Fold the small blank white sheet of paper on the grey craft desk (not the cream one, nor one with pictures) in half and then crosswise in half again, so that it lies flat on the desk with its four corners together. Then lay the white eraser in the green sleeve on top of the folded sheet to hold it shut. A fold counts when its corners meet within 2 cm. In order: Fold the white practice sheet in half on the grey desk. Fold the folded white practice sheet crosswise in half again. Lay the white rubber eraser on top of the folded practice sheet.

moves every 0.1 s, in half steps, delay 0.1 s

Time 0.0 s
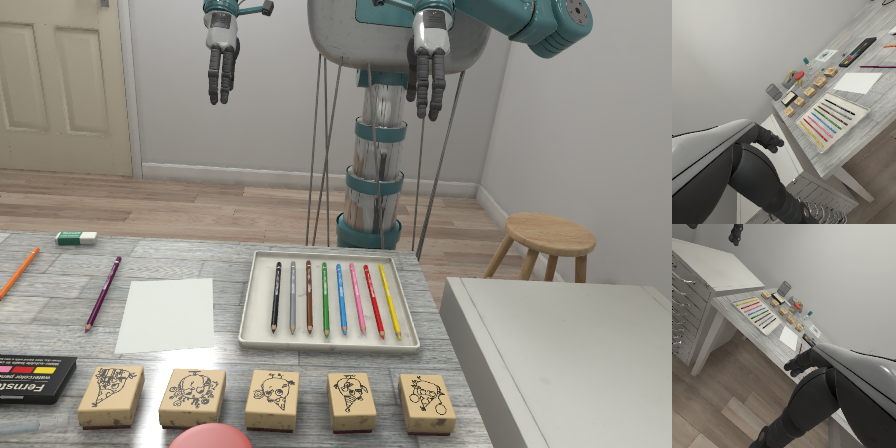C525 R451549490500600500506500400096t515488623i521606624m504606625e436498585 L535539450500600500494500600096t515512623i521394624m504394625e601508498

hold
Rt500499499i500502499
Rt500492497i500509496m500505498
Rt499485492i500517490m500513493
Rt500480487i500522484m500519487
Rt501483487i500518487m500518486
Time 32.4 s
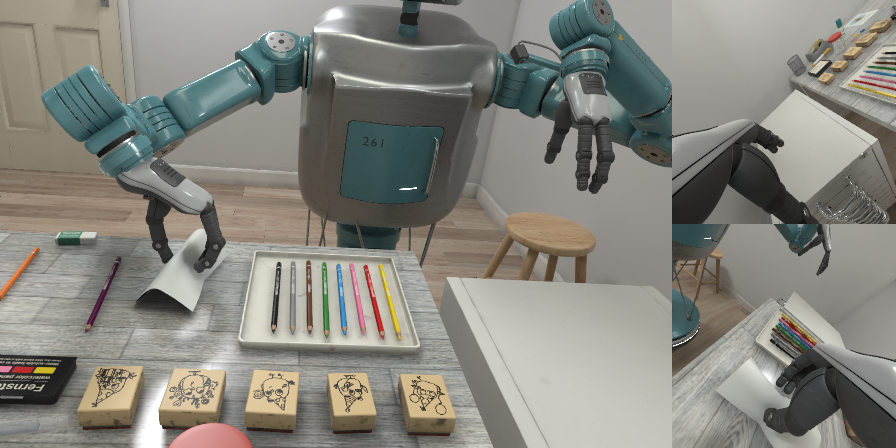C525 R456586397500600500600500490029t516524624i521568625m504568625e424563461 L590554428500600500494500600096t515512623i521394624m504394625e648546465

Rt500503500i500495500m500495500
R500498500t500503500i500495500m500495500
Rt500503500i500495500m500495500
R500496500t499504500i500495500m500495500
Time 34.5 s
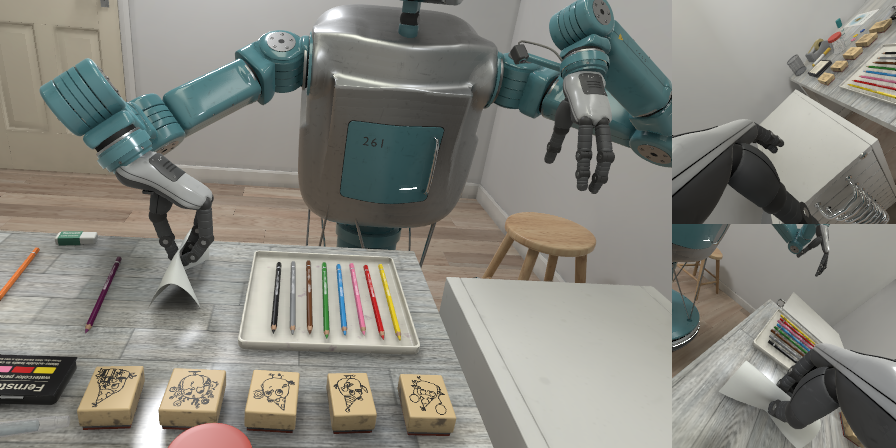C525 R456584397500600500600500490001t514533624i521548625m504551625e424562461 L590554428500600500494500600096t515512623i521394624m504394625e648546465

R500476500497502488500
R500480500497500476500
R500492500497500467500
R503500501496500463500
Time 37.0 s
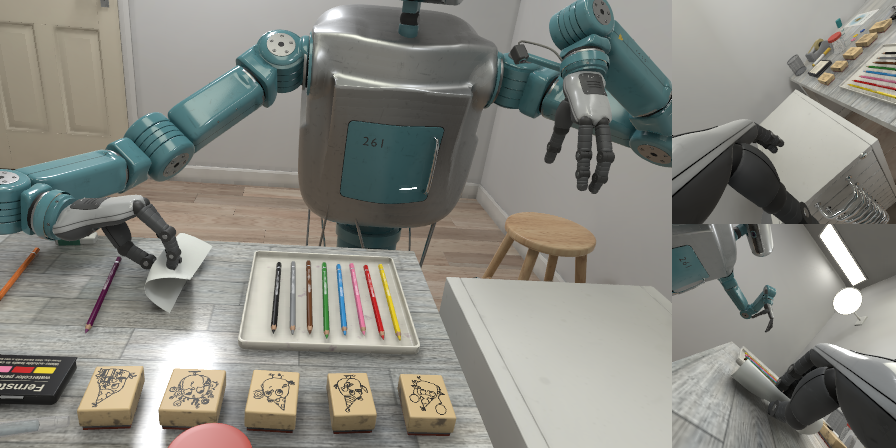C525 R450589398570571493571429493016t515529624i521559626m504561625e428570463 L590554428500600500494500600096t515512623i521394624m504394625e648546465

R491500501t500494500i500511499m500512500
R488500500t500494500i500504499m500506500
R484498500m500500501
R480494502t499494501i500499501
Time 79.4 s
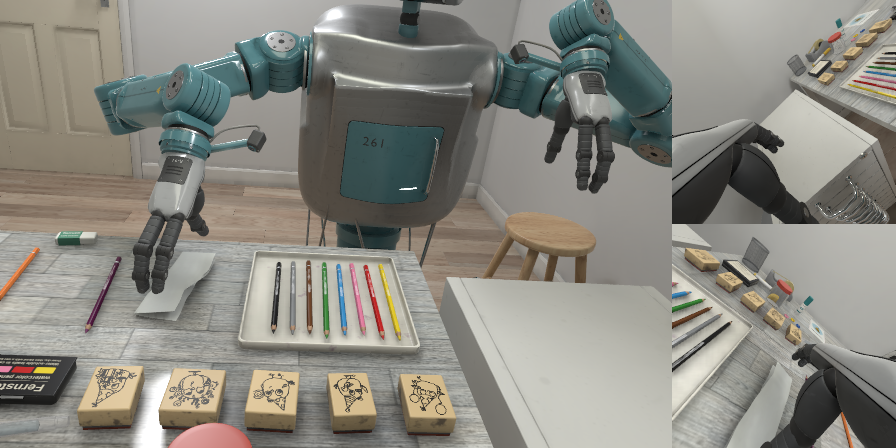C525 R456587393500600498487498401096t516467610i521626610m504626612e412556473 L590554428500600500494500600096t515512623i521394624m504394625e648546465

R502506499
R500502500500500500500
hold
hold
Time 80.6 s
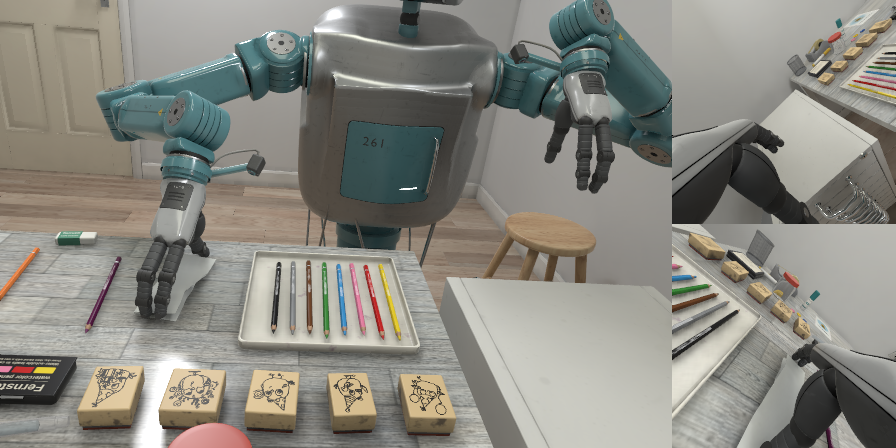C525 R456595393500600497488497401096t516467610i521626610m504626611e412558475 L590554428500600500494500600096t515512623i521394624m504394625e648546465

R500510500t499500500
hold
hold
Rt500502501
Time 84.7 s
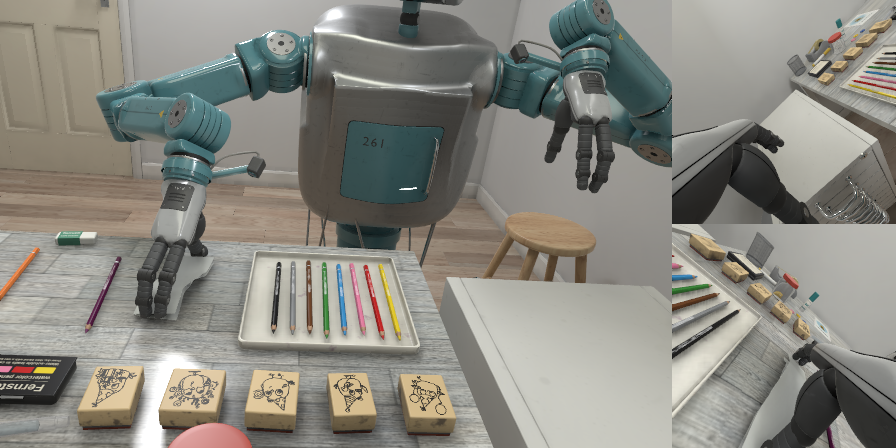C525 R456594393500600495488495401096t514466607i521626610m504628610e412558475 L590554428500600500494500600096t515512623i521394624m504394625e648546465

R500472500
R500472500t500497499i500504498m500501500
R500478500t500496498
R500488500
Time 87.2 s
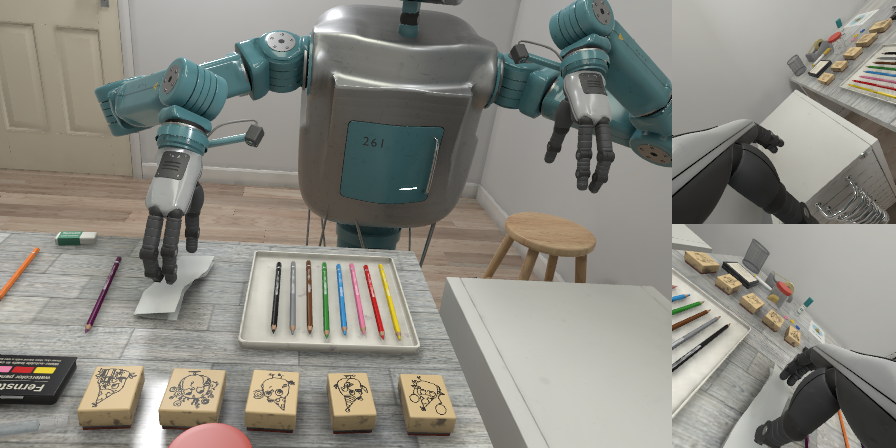C525 R455584392500600499488499401065t515505625i521584625m504586625e413556472 L590554428500600500494500600096t515512623i521394624m504394625e648546465

R500496500t500502500i500499500m500499500
R500496500t500511500i500492500m500495499
R499496498503500501500t500501500i500499500m500499500
R499502498i501503500m500502500
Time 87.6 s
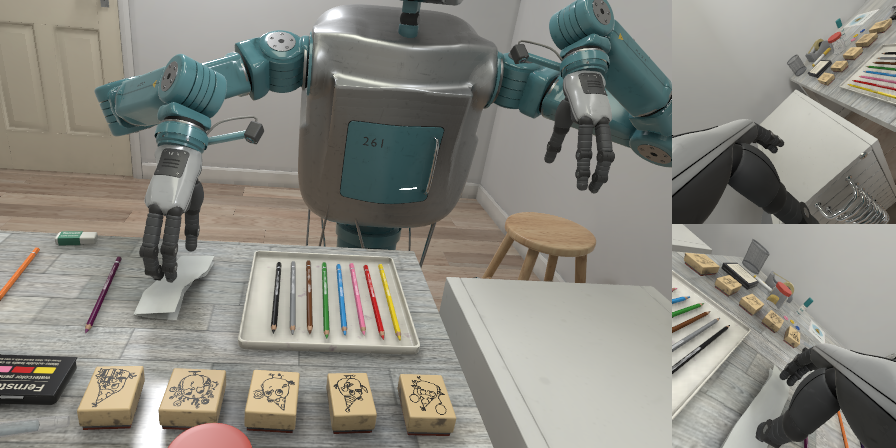C525 R455583392500600500488500401057t515511625i521581625m504584625e413555471 L590554428500600500494500600096t515512623i521394624m504394625e648546465

R500508500
R500516500i500503500
R498520501i500501500
R498522501
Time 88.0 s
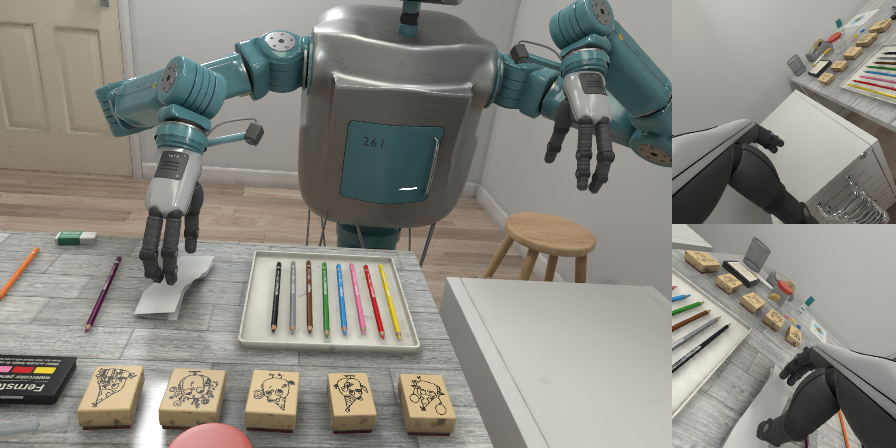C525 R455585392500600501488501401064t515508625i521586625m504586625e413556471 L590554428500600500494500600096t515512623i521394624m504394625e648546465

R500520500
R502520499
R500520500
R500518500
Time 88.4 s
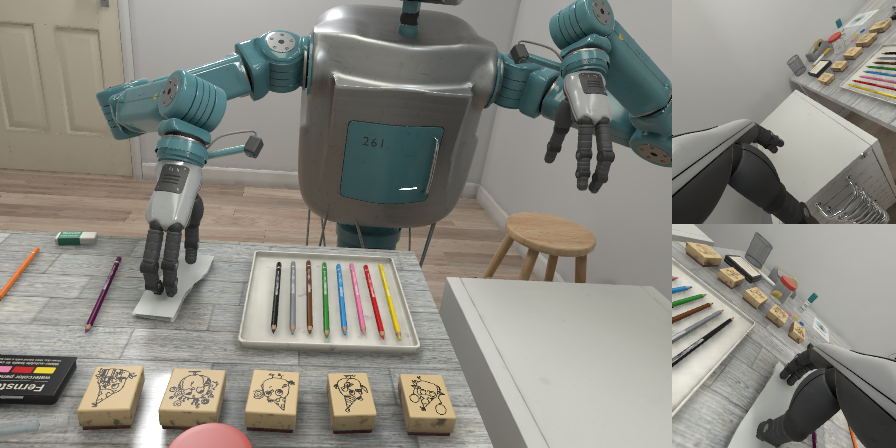C525 R455589392500600501488501401064t515507625i521586625m504587625e413558472 L590554428500600500494500600096t515512623i521394624m504394625e648546465

R500518500
R500516500
R500514500
R500512500
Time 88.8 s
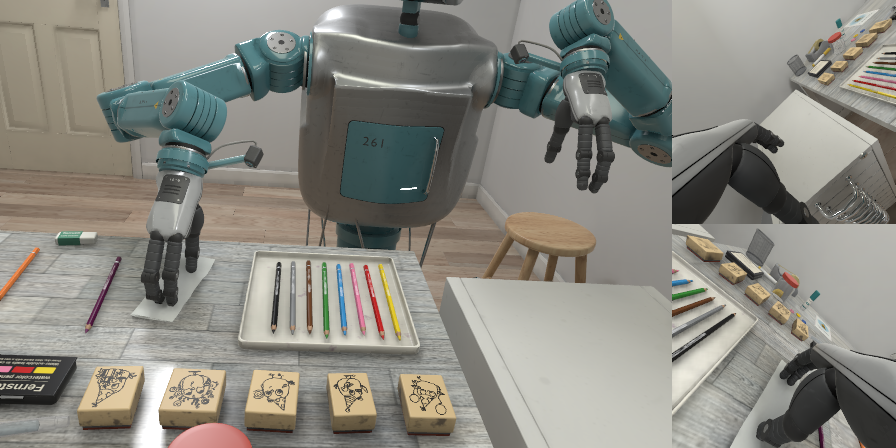C525 R455592392500600500488500401064t515507625i521586625m504586625e413558473 L590554428500600500494500600096t515512623i521394624m504394625e648546465

R500512500
hold
hold
Rt500504500i500495500m500495501
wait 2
Ri500496500m500495500
Rm500499500
Rt501500500
Rt501512499i500492499m500496499
Rt502526497i499484498m500491499
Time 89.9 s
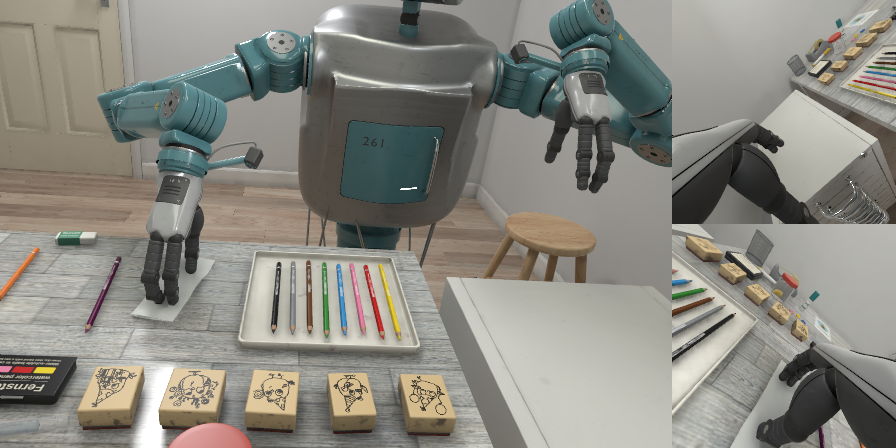C525 R455592392500600500488500401062t515507624i521582625m504585625e413559473 L590554428500600500494500600096t515512623i521394624m504394625e648546465

Rt503537493i499478496m500486498
Ri499481496m500485498
R500512500t501520496i500490498m500487499
Rt499500501i500498501m500492501
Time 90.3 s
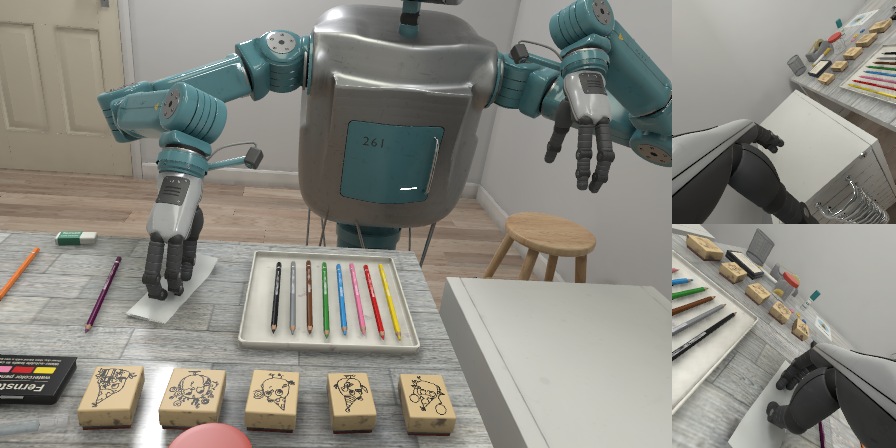C525 R455593392500600500488500401011t517540619i520560622m504572623e413559473 L590554428500600500494500600096t515512623i521394624m504394625e648546465

Rt498492503i501502502
Rt499491503m500497502
Rt499493503i500502502
Rt499494503i500502502
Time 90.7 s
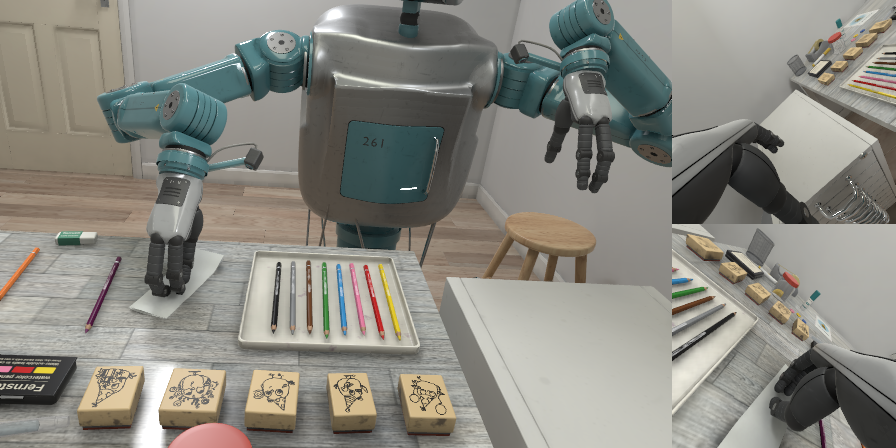C525 R455592392500600500488500401013t516535622i521560623m504565623e413559473 L590554428500600500494500600096t515512623i521394624m504394625e648546465

Rt499495502
Rm500499501
Ri500502501
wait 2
R499500503t499495501
R499492503
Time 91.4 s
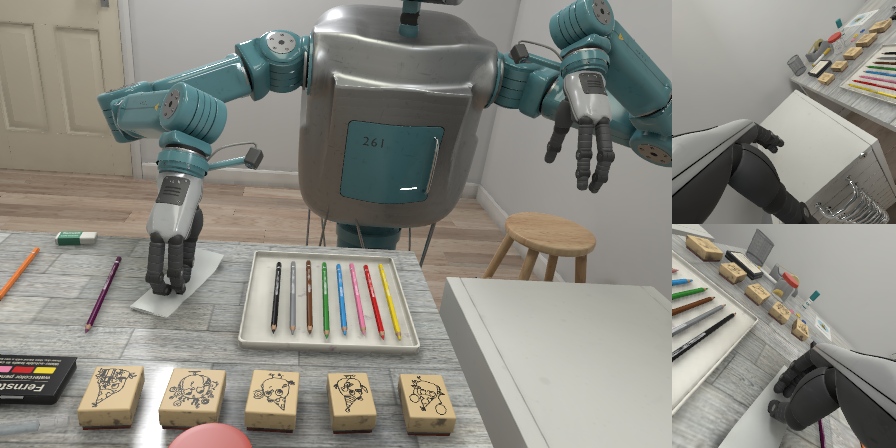C525 R455592392500600500488500401014t516532623i521559624m504563624e413558473 L590554428500600500494500600096t515512623i521394624m504394625e648546465

R500486500
R500484500m500500501
R500490500t500497501i500506501m500503501
Rt500492501i500512501m500509501
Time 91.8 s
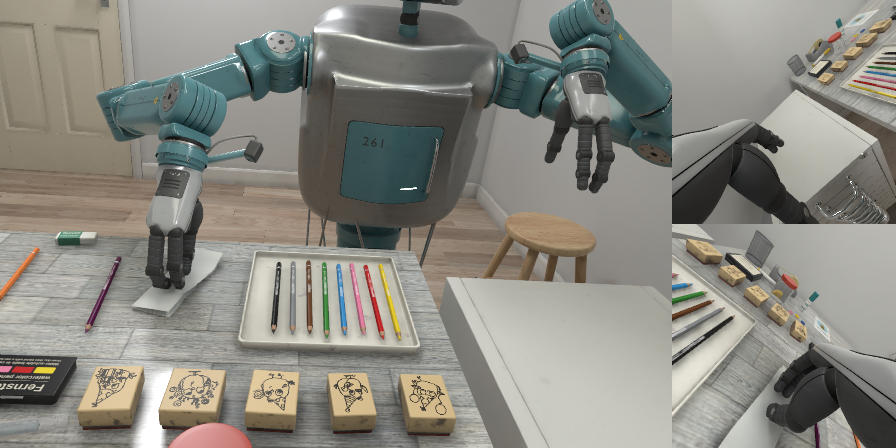C525 R455590392500600501488501401020t515528624i521562625m504564625e413558472 L590554428500600500494500600096t515512623i521394624m504394625e648546465

Rt500487500i500516500m500514500
Rt500487500i500514500m500513500
R500500500
Rt500501500i500499500m500499500 L500500500
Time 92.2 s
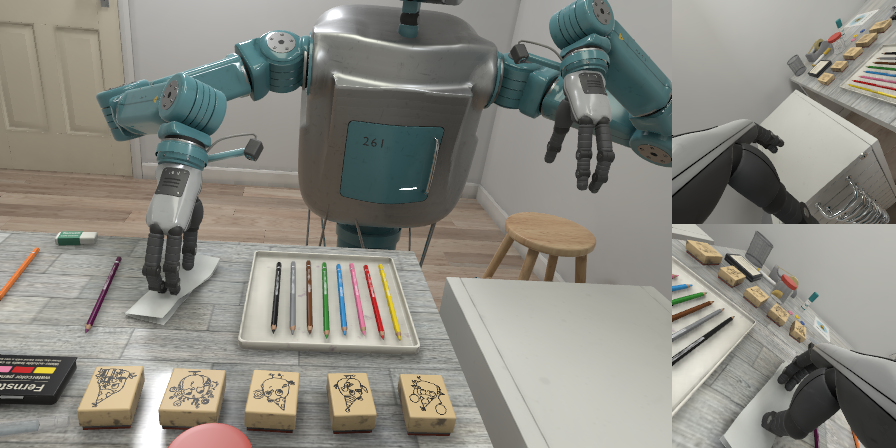C525 R455589392500600501488501401049t515515624i521579626m504579625e413558472 L590554428500600500494500600096t515512623i521394624m504394625e648546465

R499500498500504500500t500502500i500498500m500498500
R499498498498508501500
R499498498498512501500
R499498498500512500500
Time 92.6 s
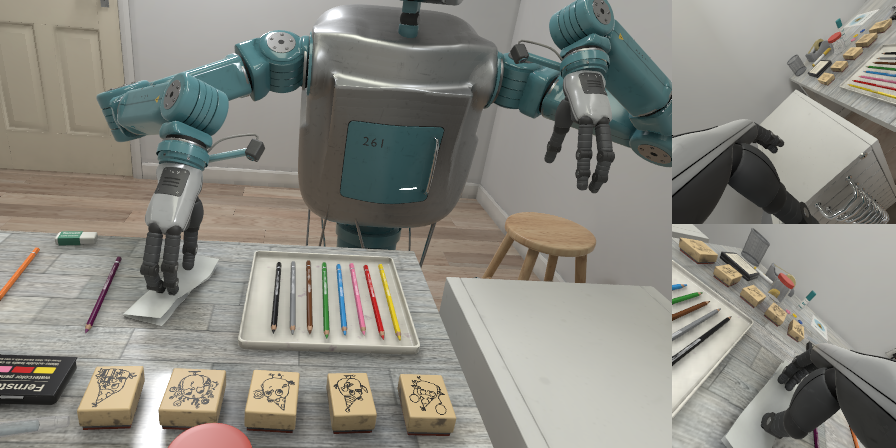C525 R455589392500600500483500401045t515517624i521577626m504577625e414558472 L590554428500600500494500600096t515512623i521394624m504394625e648546465

R499500498500512500500
R500500500500514500500
R500500500500512500500
R499500498500508500500
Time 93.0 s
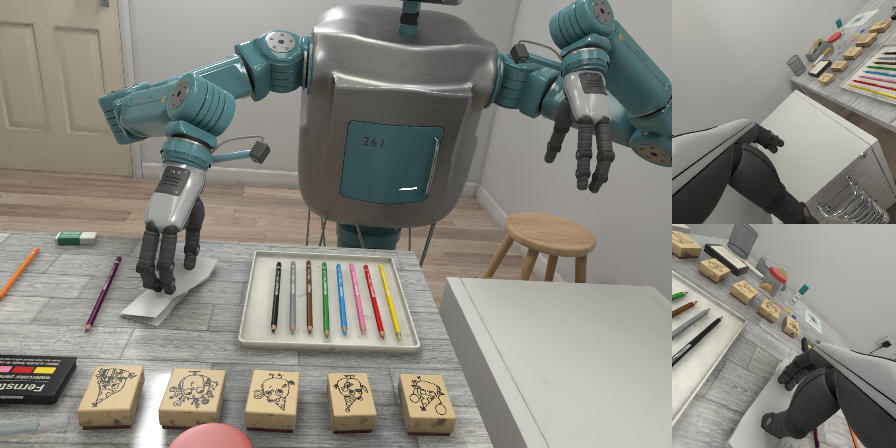C525 R455589392500600500474500403045t515517624i521577626m504577625e415559470 L590554428500600500494500600096t515512623i521394624m504394625e648546465

R497506499
R498510501502502499500
R500514500
R500514500500500500500
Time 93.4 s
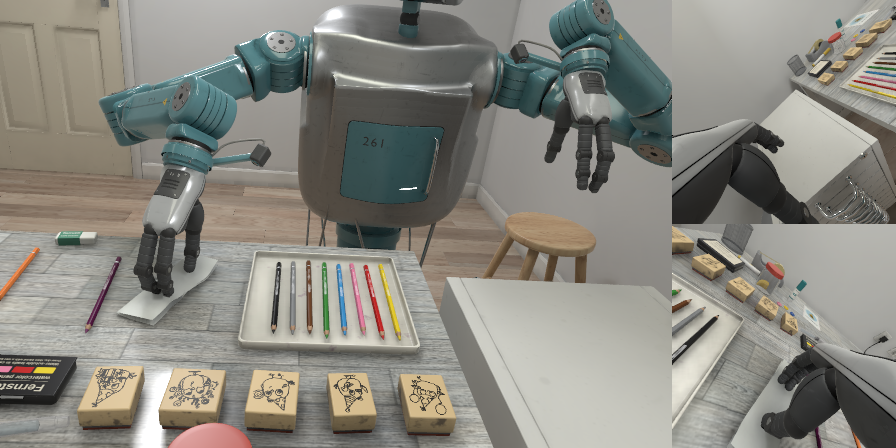C525 R455591392500600501472501404045t515517624i521577626m504577625e415559470 L590554428500600500494500600096t515512623i521394624m504394625e648546465

R500514500
R500512500
R500510500
Rt500501500
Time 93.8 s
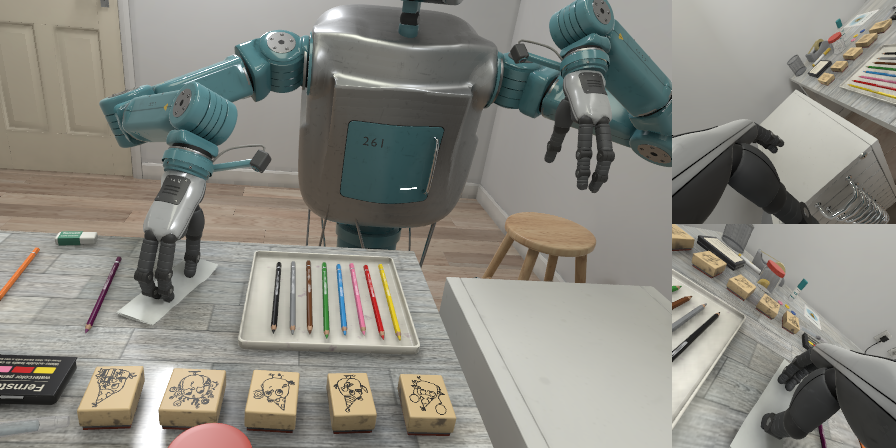C525 R455592392500600500473500404045t515516624i521576626m504576625e415560470 L590554428500600500494500600096t515512623i521394624m504394625e648546465

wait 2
R498508508502498499500i501500500
R496508516502496499500t501502500
R493508527503492501500
R490508534503490501500
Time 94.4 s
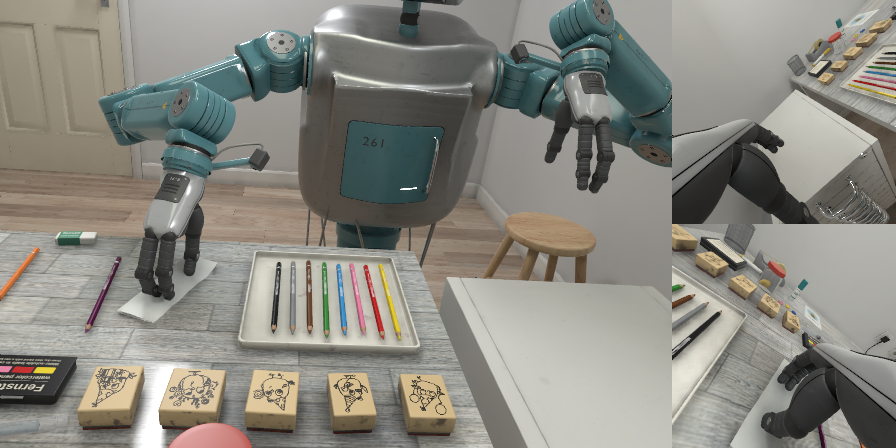C525 R454592394500600500475500403044t516518624i522577626m504577625e413559473 L590554428500600500494500600096t515512623i521394624m504394625e648546465

R487508540502488499500t500501500i500499499
R487508545502488499500
R487508545502488499500
R487508545503486501500t499500500
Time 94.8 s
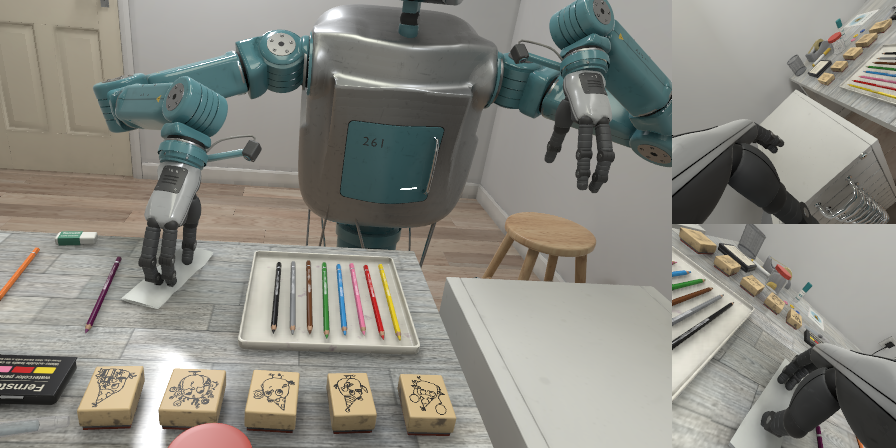C525 R451592403500600500483500401044t516518624i522576625m504578625e407555482 L590554428500600500494500600096t515512623i521394624m504394625e648546465

R486508546503486501500i500500501m500498500
R486508546502486499500
R486508546502488499500t498499500
R487508548503488498500
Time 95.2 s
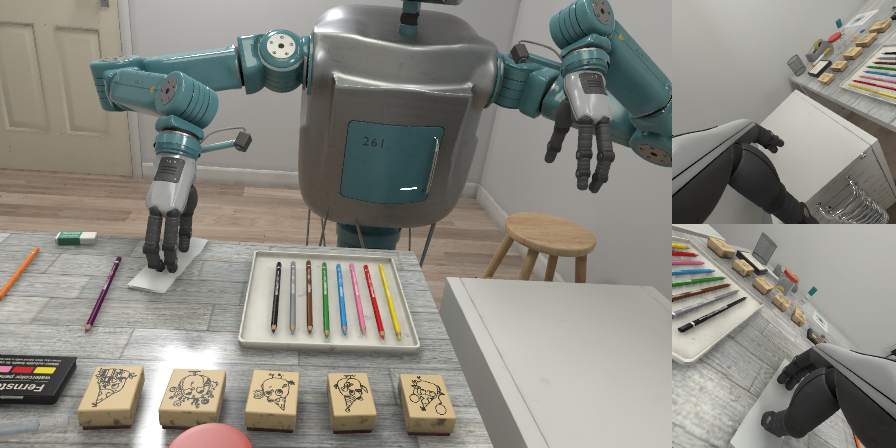C525 R448592411500600500493500400044t516518624i522576626m504578625e402547492 L590554428500600500494500600096t515512623i521394624m504394625e648546465

R488508547504486500500m501497500
R487508545503486501500i499501500
R487508540502488499500
R488508535502490499500m500497500
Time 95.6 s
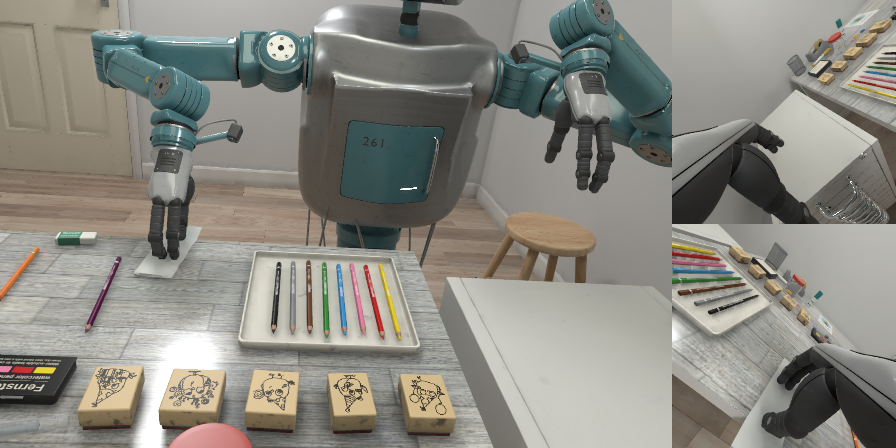C525 R446592420500600500502500400044t515517624i521576626m505577625e399537501 L590554428500600500494500600096t515512623i521394624m504394625e648546465

R493508527
R495508519504496500500
R497508511m500497500
hold
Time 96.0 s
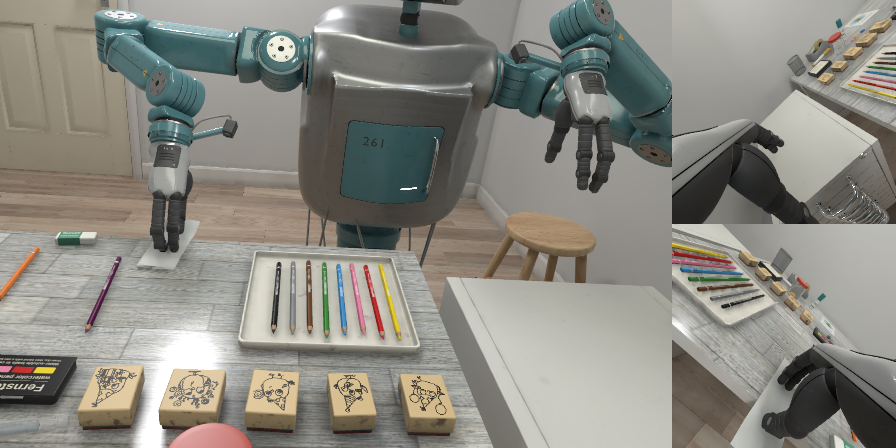C525 R445592423500600500505500400044t514517624i521576625m504577625e399532505 L590554428500600500494500600096t515512623i521394624m504394625e648546465

Rt500499500
Ri500502500
Ri501502500
R499504503
R499496503t501500500
R500490500
R499486494502502499500m499499500
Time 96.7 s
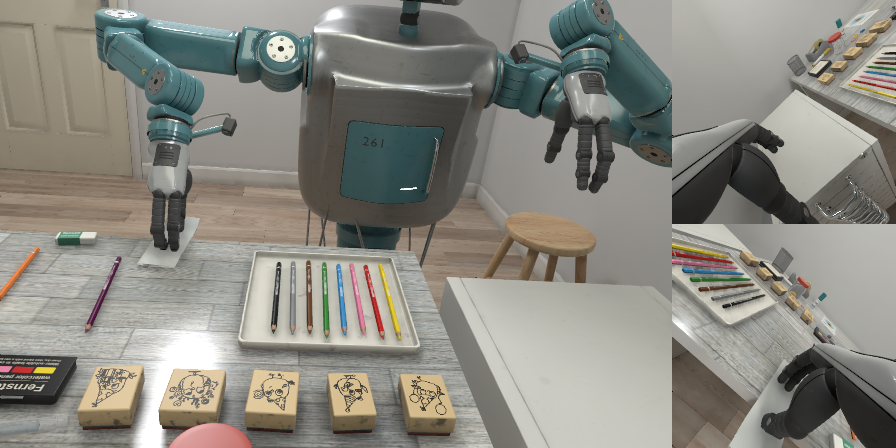C525 R445591424500600501505501400044t515517624i522577625m504574625e399531505 L590554428500600500494500600096t515512623i521394624m504394625e648546465

R498488485500504500500t500501500i500499500m499500500
R497494476500508500500m500502500
R496502474
R498508480
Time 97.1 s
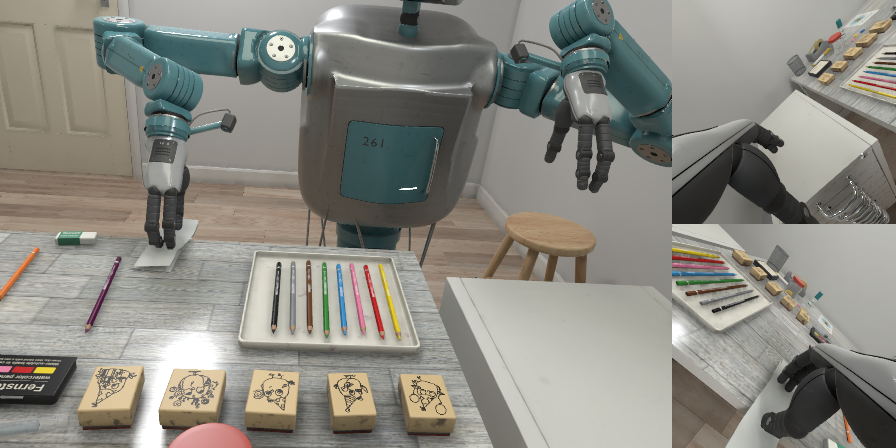C525 R444590420500600502501502400044t515517624i521576625m504575625e399536502 L590554428500600500494500600096t515512623i521394624m504394625e648546465

R501510490500502500500m500501500
R501514497
R500516500500500500500
R500514500
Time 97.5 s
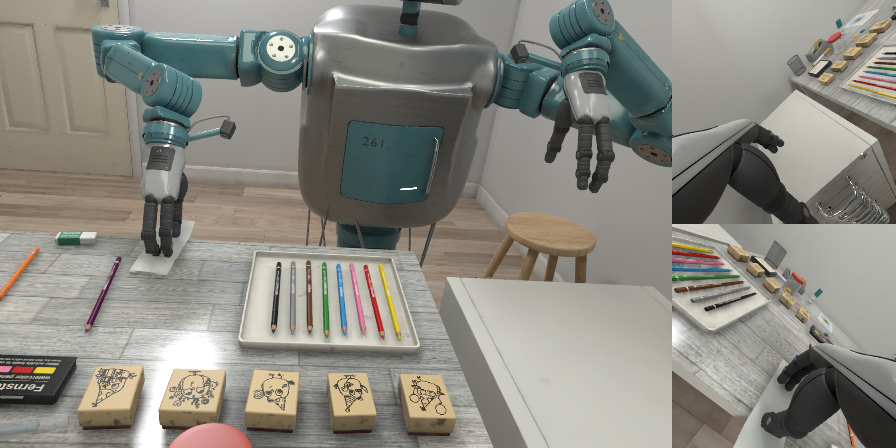C525 R444592418500600501500501400044t515517624i521576625m504576625e400538501 L590554428500600500494500600096t515512623i521394624m504394625e648546465

R500510500
hold
R499510503
R500510504i499501500m500502501
R501510509502498499500
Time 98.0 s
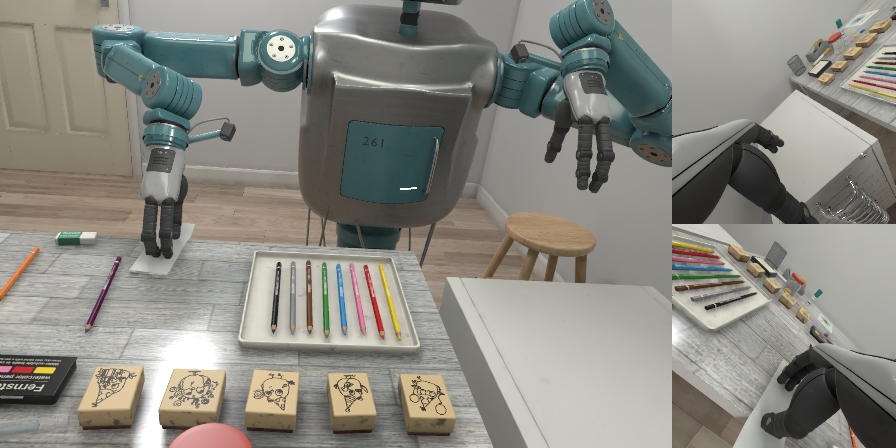C525 R444592418500600501501501400044t515517624i521576625m504575625e400537501 L590554428500600500494500600096t515512623i521394624m504394625e648546465

R500510512502496499500
R499510514
R499510514504496500500
R500510516
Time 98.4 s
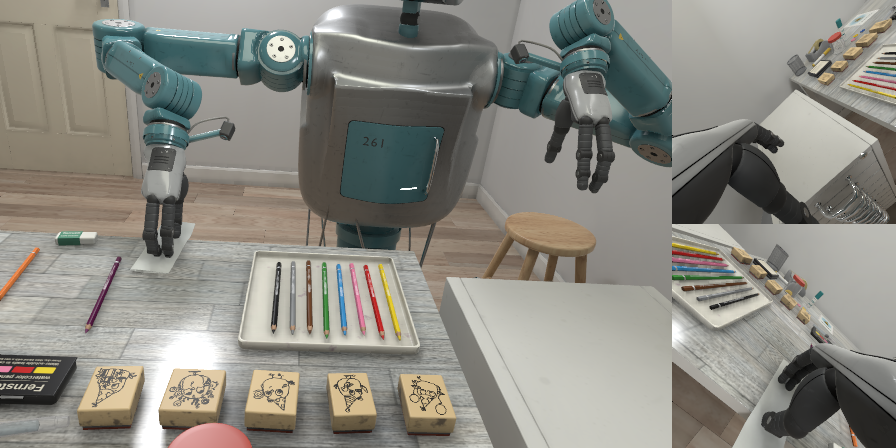C525 R444592420500600500503500400044t515518624i521577625m504577625e399535503 L590554428500600500494500600096t515512623i521394624m504394625e648546465

R499510517503496501500
R500510516i500499500m501500501
R499510514t500499500i500498500
R498510513503498498500
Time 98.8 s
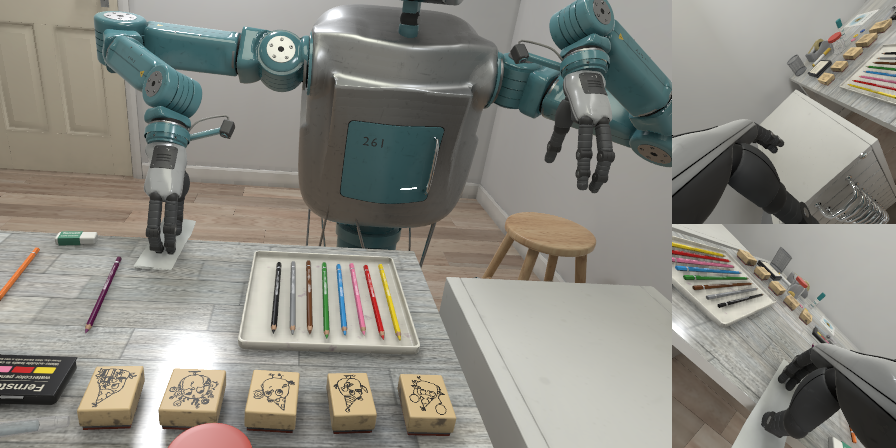C525 R444592423500600500505500400044t515518624i521577625m504577625e399532505 L590554428500600500494500600096t515512623i521394624m504394625e648546465

R500510512
R501510509504498500500
hold
R500510504i499498500
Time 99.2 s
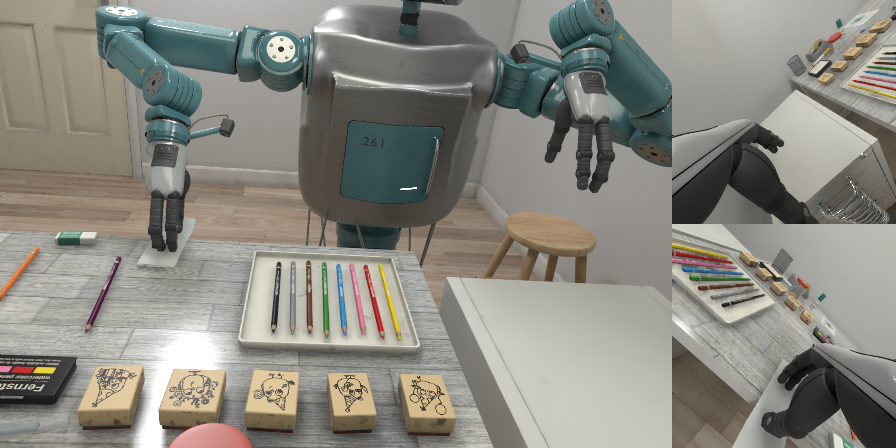C525 R444592424500600500506500400044t515518624i521577625m504577625e399530506 L590554428500600500494500600096t515512623i521394624m504394625e648546465

hold
Rm500500501
R500508504t500503500i500496500m500497501
R500500504t500505500i500492500m500492500
R500492504i500490500m500495500
R499484503t500504500i500495500m500495500
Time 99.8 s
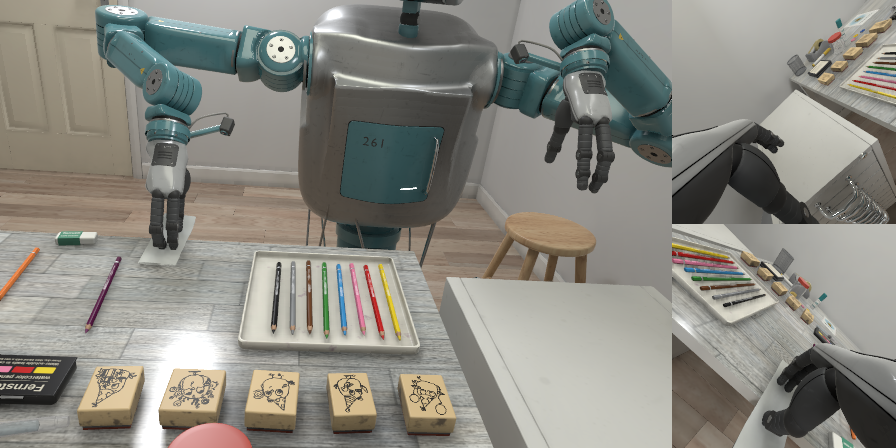C525 R444591424500600501506501400034t515521624i521570625m504571625e399530506 L590554428500600500494500600096t515512623i521394624m504394625e648546465

R500476500t500504500i500496500m500496500
R499478491499500498500t500504500m500496500
R499484482t500504500
R500492472t500506499i500496499m500498499
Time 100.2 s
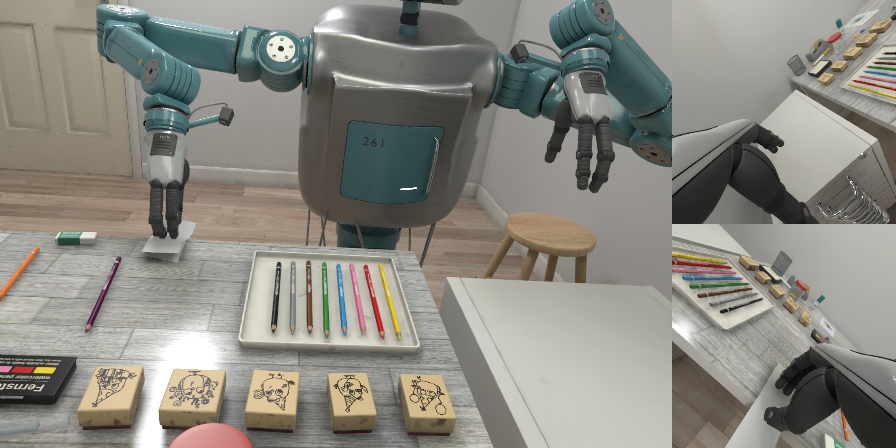C525 R444587423501600501506501400026t515525624i521566625m504567625e399530506 L590554428500600500494500600096t515512623i521394624m504394625e648546465

R499498468t501516496i500489497m500494498
R499504470t500501500i500501500m500500501
R500510477498502501500m500501501
R502518487t499492502m500503501
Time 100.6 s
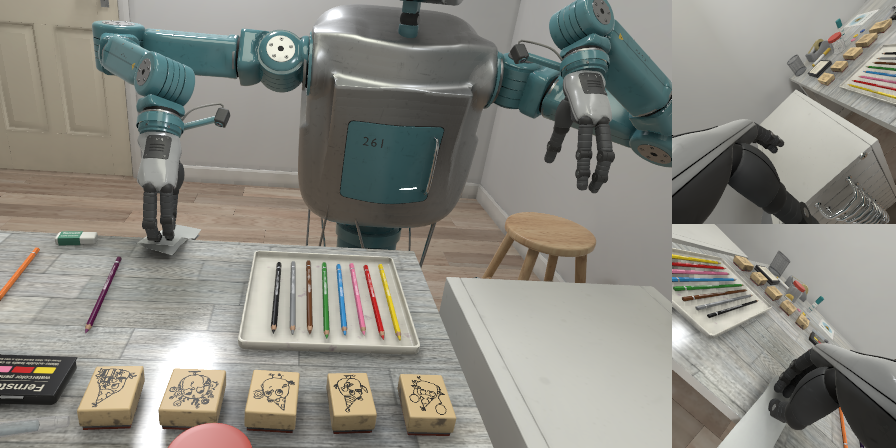C525 R444587418501600501506501400015t516533623i521562624m504564625e399536502 L590554428500600500494500600096t515512623i521394624m504394625e647546465

R500522496
R500520500
R500518500
R500514500
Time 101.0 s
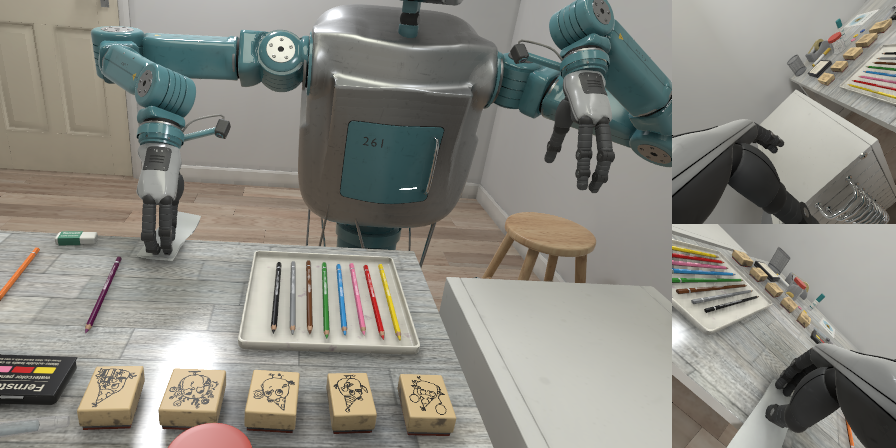C525 R444591416500600501505501400024t515528624i521566625m504566625e400538500 L590554428500600500494500600096t515512623i521394624m504394625e648546465

R500510500
hold
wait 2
R500508504
R500508507
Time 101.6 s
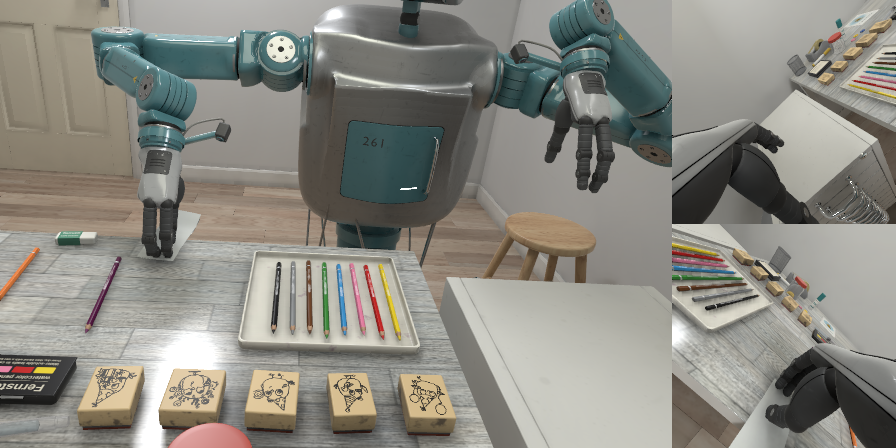C525 R444592416500600500505500400024t515527624i521566625m504566625e400538500 L590554428500600500494500600096t515512623i521394624m504394625e648546465

R498508513500498500500
R499508514
R499508514500500500500
R499508514
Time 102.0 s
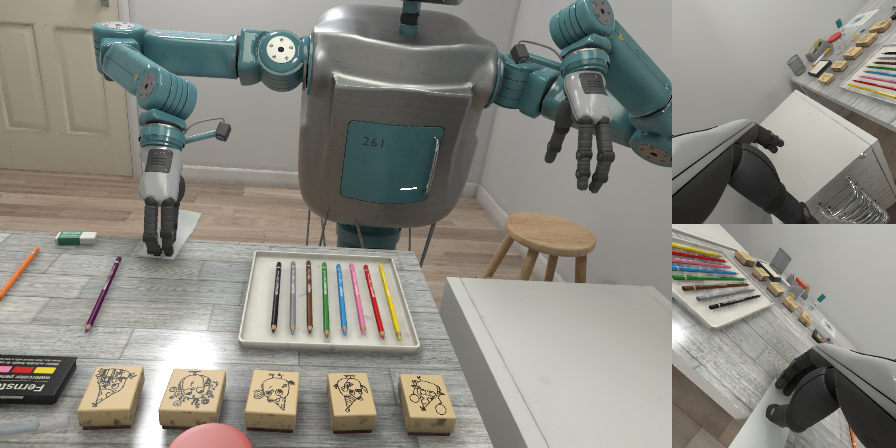C525 R444592418500600500506500400024t515528624i521567625m504567625e399536502 L590554428500600500494500600096t515512623i521394624m504394625e648546465

R499508514
R499508510t500498501
R499508505
Rt500497501m500499500
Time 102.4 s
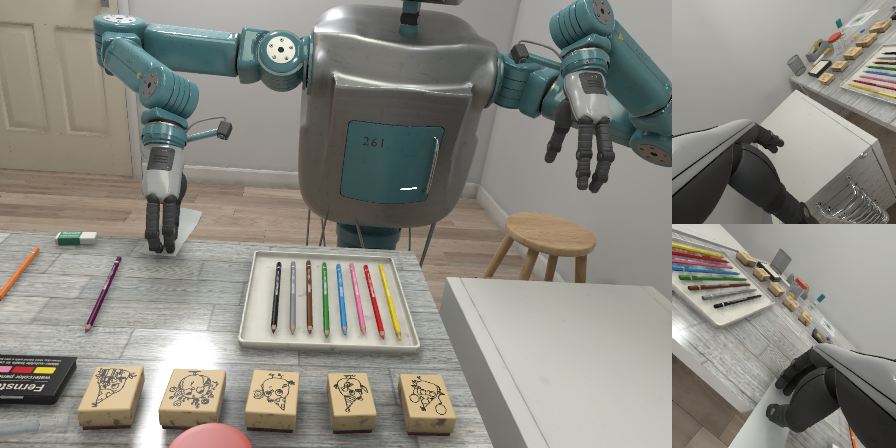C525 R444592420500600499506499400023t515529624i521567625m504567625e399533504 L590554428500600500494500600096t515512623i521394624m504394625e648546465

R499508503500500500500
R499508503t500496501m500498500
hold
Rt500495501
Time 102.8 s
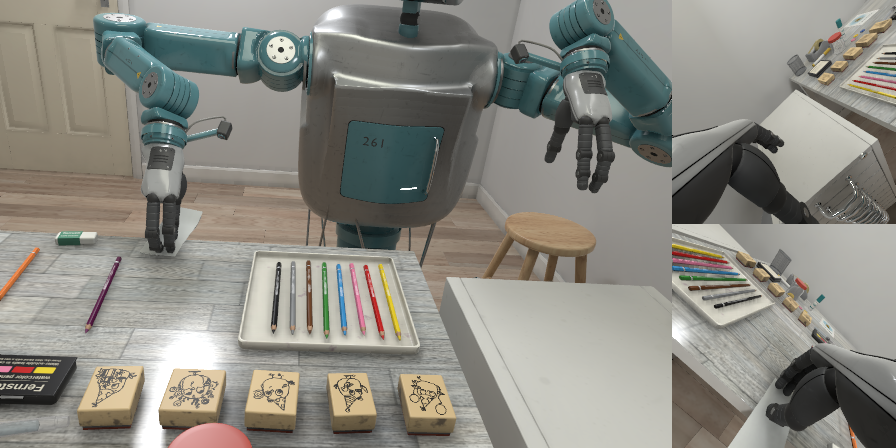C525 R444592420500600499506499400023t515529624i521567625m504566625e399533504 L590554428500600500494500600096t515512623i521394624m504394625e648546465

R499508498502498499500
R500508496502496499500
R501508490500496500500
R503508489501496502500t500496500
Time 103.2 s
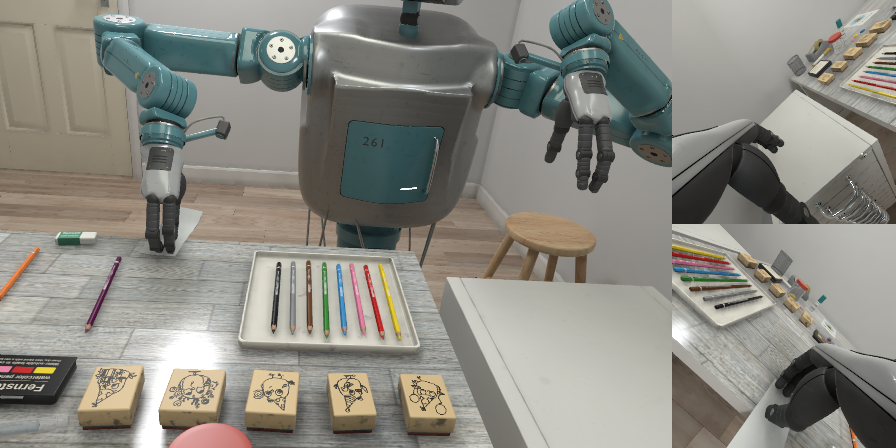C525 R444592419500600499508499400025t515525625i521567625m504565625e399534503 L590554428500600500494500600096t515512623i521394624m504394625e648546465

R502508487501494502500m500501500
R500508488500494500500t500501500
R500508488m500502500
R500508488500496500500t500504499
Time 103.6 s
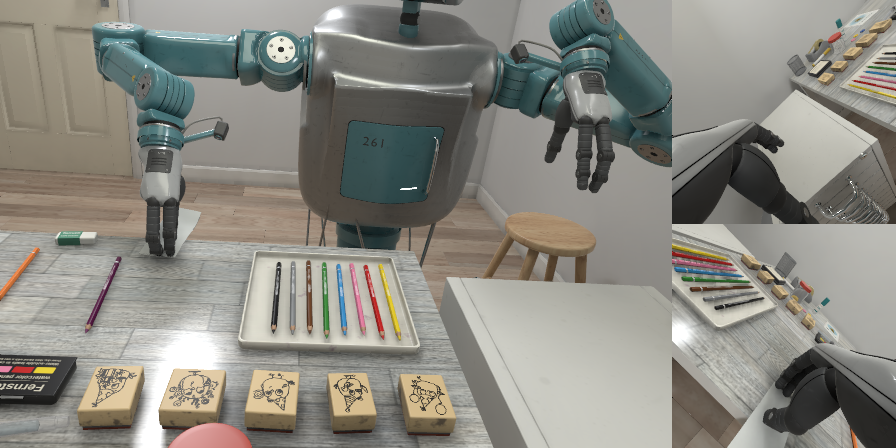C525 R444592417500600500511500401029t515522625i521567625m504565625e400537501 L590554428500600500494500600096t515512623i521394624m504394625e648546465

R501508490t501505499
R500508493t501506499
Rt501506499
Rt501507499
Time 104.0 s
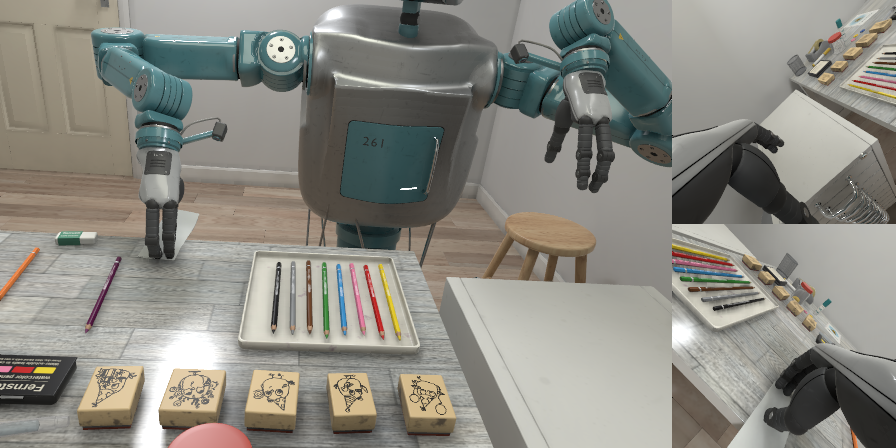C525 R444592416500600500513500401028t515524624i521567625m504567625e400539500 L590554428500600500494500600096t515512623i521394624m504394625e648546465

hold
Rt501507499
R500508500499498498500
R499508498497496499500t500507499
R498508497497494499500m500498500
R498508497500492500500i500499500
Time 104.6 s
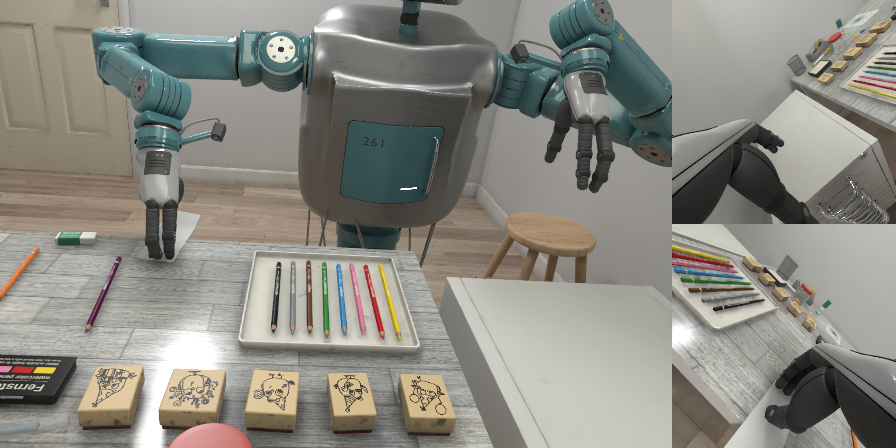C525 R444592415500600499514499401025t516527624i521567625m504568625e400538500 L590554428500600500494500600096t515512623i521394624m504394625e648546465

R498508497500490500500t500503500
R498508497500492500500
R498508497500494500500
R498508497500496500500t499501500
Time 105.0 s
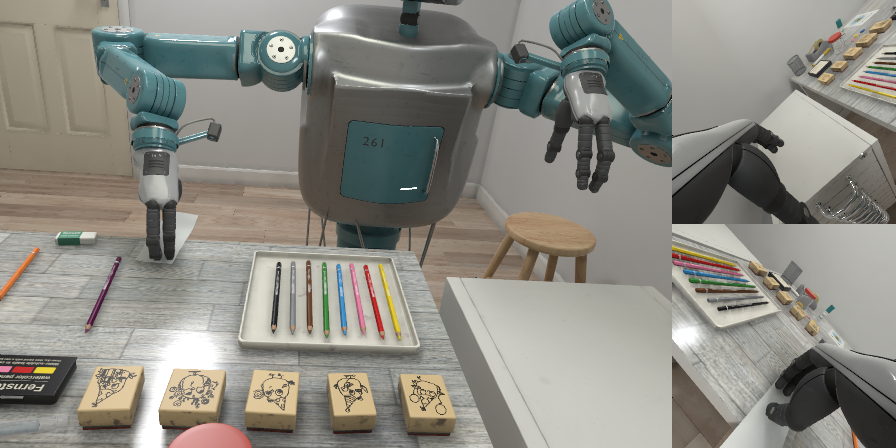C525 R444592415500600499520499402022t516530624i521566625m504567625e400538500 L590554428500600500494500600096t515512623i521394624m504394625e648546465

Rm500499500
R498506497505500501500t498500500
R500506496514500503500
R500504496518500503500t498499501
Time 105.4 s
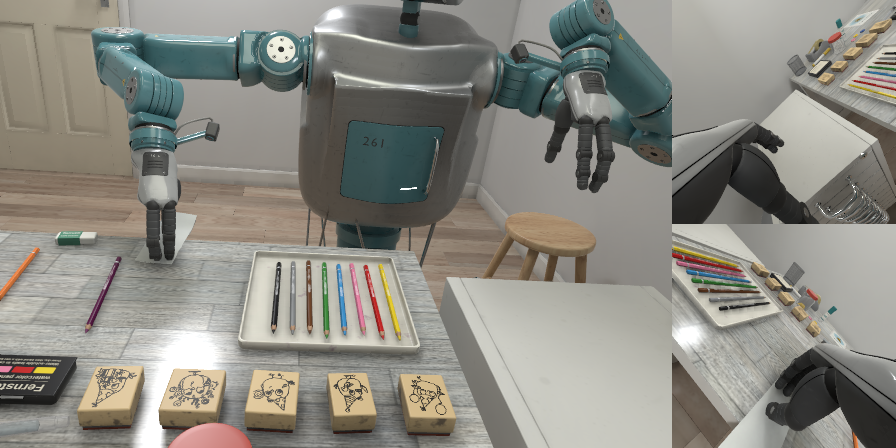C525 R444592414500600502521502402021t516530624i521566625m504566625e400541498 L590554428500600500494500600096t515512623i521394624m504394625e648546465

R499504498518500503500i500501500
R499504503
R498506508t499499500i500502501
R498506515503502501500t499498500
